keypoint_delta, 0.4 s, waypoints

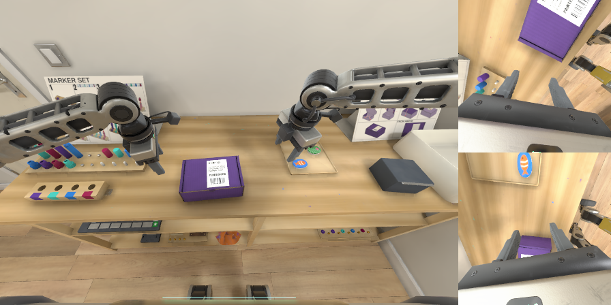R 175 353 325, -2 99 14, 36 14 -92, 60. L -211 363 286, -1 99 12, 31 11 -95, 62. Base. Head 0 49. Camera 1341, 0 75 66, 100 0 0

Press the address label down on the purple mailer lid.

R500500500 L449490489503501505495498502 B500500500
